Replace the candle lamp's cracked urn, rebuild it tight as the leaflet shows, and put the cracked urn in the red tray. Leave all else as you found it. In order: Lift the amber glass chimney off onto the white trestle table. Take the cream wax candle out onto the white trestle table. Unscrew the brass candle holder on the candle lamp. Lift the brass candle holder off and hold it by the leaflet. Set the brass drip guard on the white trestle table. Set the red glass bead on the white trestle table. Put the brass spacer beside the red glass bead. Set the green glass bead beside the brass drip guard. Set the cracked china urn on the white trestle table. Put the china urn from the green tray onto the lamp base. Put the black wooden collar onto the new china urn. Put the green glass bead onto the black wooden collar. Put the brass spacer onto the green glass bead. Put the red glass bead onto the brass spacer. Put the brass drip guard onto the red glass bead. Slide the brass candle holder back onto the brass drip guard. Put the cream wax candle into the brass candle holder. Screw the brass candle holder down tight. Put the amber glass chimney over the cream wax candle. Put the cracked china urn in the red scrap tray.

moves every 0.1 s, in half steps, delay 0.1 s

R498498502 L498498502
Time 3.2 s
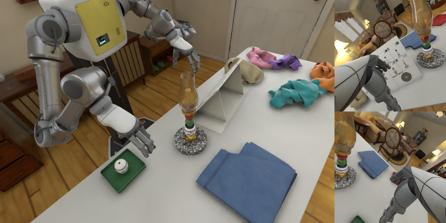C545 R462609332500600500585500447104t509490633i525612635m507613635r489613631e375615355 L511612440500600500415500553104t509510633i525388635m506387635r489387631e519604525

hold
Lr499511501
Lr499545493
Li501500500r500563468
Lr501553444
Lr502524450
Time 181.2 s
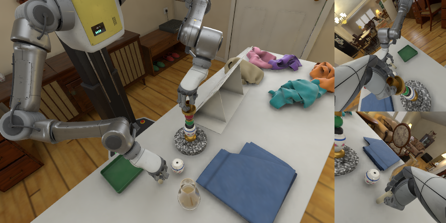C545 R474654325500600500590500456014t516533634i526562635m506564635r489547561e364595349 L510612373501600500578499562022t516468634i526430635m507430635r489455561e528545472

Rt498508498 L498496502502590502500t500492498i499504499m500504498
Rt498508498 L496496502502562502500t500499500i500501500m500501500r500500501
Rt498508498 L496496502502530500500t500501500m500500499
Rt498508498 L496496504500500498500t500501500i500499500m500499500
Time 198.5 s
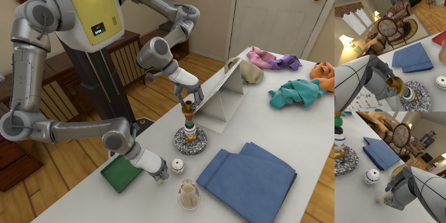C545 R474654324500600500590500456014t516533634i525562635m506564635r489547561e364595349 L509612373500600500407500536025t515471634i526430636m507429636r489457571e519564467

Rt497508498 L500498504500598500500t501489497i499506498m499505497r500500497
Rt497508498 L500498506500608500500t501486496i499507498m499507497e553460570
Rt497508498 L500496504498608502500t501487497m500506498r500500497
Rt497508498 L500496504498610502500t500488497i499507498r500500497
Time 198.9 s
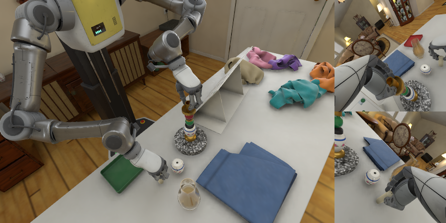C545 R474654325500600500590500456014t516533634i525562635m506564635r489547561e364595349 L509612373501600502444499583022t515469634i526432635m506431635r489457569e527558477

Rt497508498 L500496504498606502500t500488497m500506498r500500497
Rt497508498 L500498504498594504500t500488497m500507498r500500497
Rt497508498 L502496502500584504500t500488497r500499497
Rt497508498 L504496502500578502500t500488497r500499497
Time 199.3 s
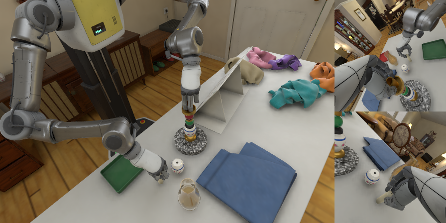C545 R474654324500600500590500456014t516533634i525562635m506564635r489547561e364595349 L509613373501600501526499596021t515469634i526432635m506431635r489457565e533540480

Rt497508498 L502496500498578500500t500488497m500506498r500499497e479522460
Rt497508498 L502496502500580502500t500488497r500499498
Rt497508498 L502496502500590502500t500487497
Rt497508498 L500498500500602500500t500489497r500499499
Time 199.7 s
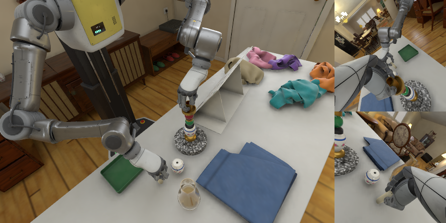C545 R474654325500600500590500456014t516533634i525562635m506564635r489547561e364595349 L510612373501600500577499564021t515468634i526431635m507431635r489455561e527545470

Rt497508498 L498496502500584502500t500496499i499503499m500503499
Rt497508498 L496496502502550502500t500501500i500501500m500501500r500501500
Rt497508498 L498496502502516500500t500501500i500499500m500499500r500501501
Rt497508498 L498496504502490500500
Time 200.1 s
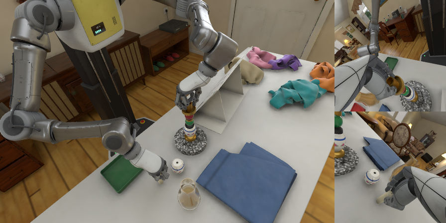C545 R474654324500600500590500456014t516533634i525562635m506564635r489547561e364595349 L509612372500600499598500519023t515470634i526431636m507431636r489455561e518546458

Rt497508498 L500498504500452498500t500500499i500499500m500498500
Rt497508498 L500498504500414498500t500501500i500498500m500498500e558496582
Rt497508498 L500496506498404500500t499505500i500494500m500494500r500500501
Rt497508498 L500496506498410500500r500501505
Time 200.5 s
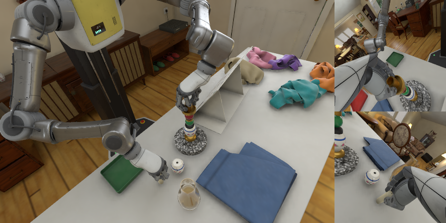C545 R474654324500600500590500456014t516533634i525562635m506564635r489547561e364595349 L510612372501600501586498552026t515471634i526429636m507429636r489455562e526546468

Rt497508498 L498498504498414500500t500503500r500501506
Rt497508498 L496498504496416502500r500501506e519500540
Rt497508498 L494498504496420502500i499500500r500500505
Rt497508498 L496500504498416500500
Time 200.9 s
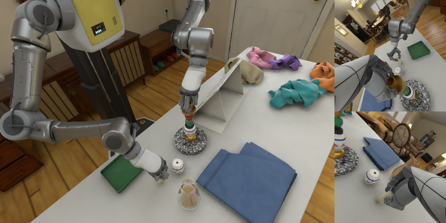C545 R474654324500600500590500456014t516533634i525562635m506564635r489547561e364595349 L510612373500600502528498596035t514475634i526423636m507424635r489457568e533544482

Rt497508498 L498500504498402498500r500500502
Rt497508498 L498498502496392498500
Rt497508498 L498496500496390498500
Rt497508498 L498498500498390498500
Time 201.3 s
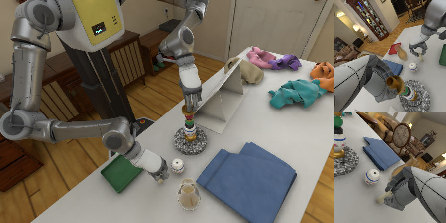C545 R474654325500600500590500456014t516533634i525562635m506564635r489547561e364595349 L509612373499600501456499590035t514475634i525424636m507424635r489457571e528558479

Rt497508498 L498498500500390498500e440538419
Rt497508498 L498498502502406496500t500498501i500503500m500504500
Rt497508498 L498498504502440496500t501496501i500505500m500505500
Rt497508498 L500498504502470496500t501496500i500505500m500505500
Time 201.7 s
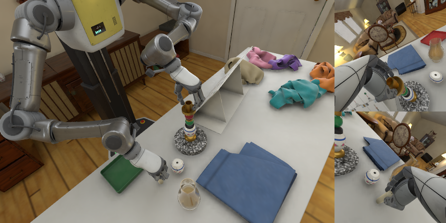C545 R474654324500600500590500456014t516533634i525562635m506564635r489547561e364595349 L509612372499600499409499542034t514475634i525424636m507424636r489457571e519564468

Rt497508498 L502498504502488498500t501494500i500505500m500505500
Rt497508498 L500498504t500496499i500502499m500502499
Rt497508498 Lt501492498i500503499m500504498r500500498
Rt497508498 Lt501487496i500505498m500505497r500500497
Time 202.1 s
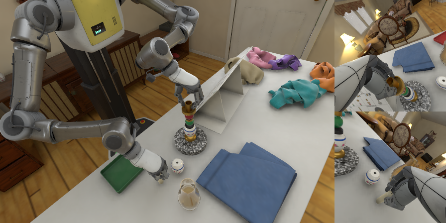C545 R474654325500600500590500456014t516533634i525562635m506564635r489547561e364595349 L509612373499600500404499529024t515470634i525430635m507430636r489457571e516566464

Rt497508498 L500496504500504498500t501486497i499506499m500506498r500500497
Rt497508498 L500496504498514498500t501487497r500500497
Rt497508498 L500496502498538500500t501488497m500506498r500500497e526484526
Rt497508498 L500498502500574500500t501487496i499506498r500500497
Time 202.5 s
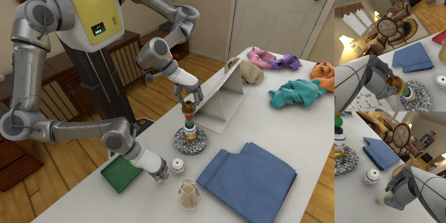C545 R474654324500600500590500456014t516533634i525562635m506564635r489547561e364595349 L509612373501600500406500534022t515468634i525430635m507430635r489457568e517565465

Rt497508498 L502498504500600500500t501487496r500499497
Rt497508498 L500498504500608502500t501487496r500499497e553460568
Rt497508498 L500498502500608502500t501487496r500499497
Rt497508498 L500498502498608502500t500487497
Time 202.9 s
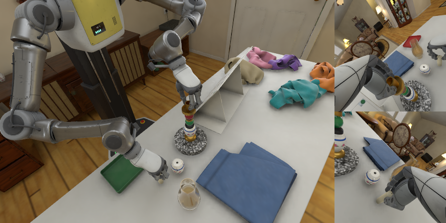C545 R474654325500600500590500456014t516533634i525562635m506564635r489547561e364595349 L509612373501600501447500585021t515468634i525431635m507431635r489456564e527558478

Rt497508498 L500498504498602504500t500487497i500505499r500499498
Rt497508498 L500498504498588504500t500487497
Rt497508498 L500498502498580502500t500487497r500498499
Rt497508498 L502498502500578502500t500487496
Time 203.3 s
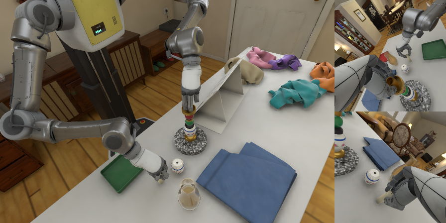C545 R474654324500600500590500456014t516533634i525562635m506564635r489547561e364595349 L509613373501600501519499598021t515469634i526431635m507431635r489455561e533545482

Rt497508498 L500496500500578502500t500487496e479510458
Rt497508498 L500496500500580502500t500488496e467546451
Rt497508498 L500498502500590502500t500487496
Rt497508498 L498498502500598502500t500490498i499505499m500504499
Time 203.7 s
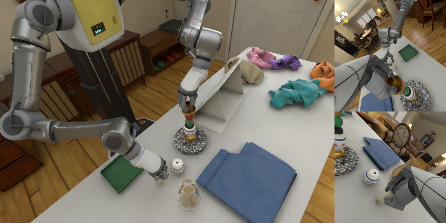C545 R474654325500600500590500456014t516533634i525562635m506564635r489547561e364595349 L510613373501600500576500565021t516468633i526430635m507430635r489453560e527546470

Rt497508498 L496496502500578502500t500497499i499502499m500502499
Rt497508498 L496496502502544500500t500501500i500501500m500501500
Rt497508498 L496496504502510500500t500501500i500499500m500499500
Rt497508498 L498496504502482500500
